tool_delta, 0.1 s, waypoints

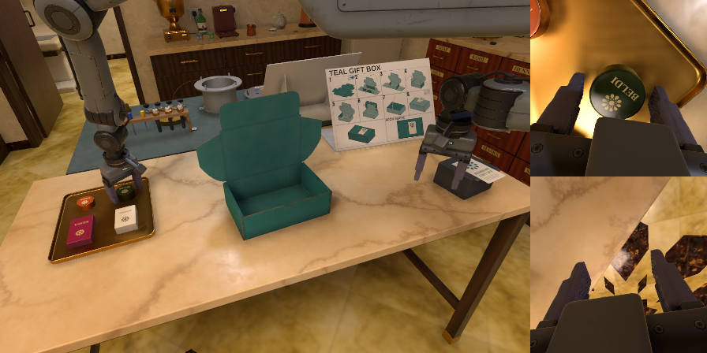R 387 444 614, 0 100 0, 87 0 -49, 70. L -460 580 787, -14 98 11, 62 0 78, 74. Base. Camera 1402, -2 57 82, 100 4 0

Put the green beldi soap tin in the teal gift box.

L500500499500500500476 B500500500
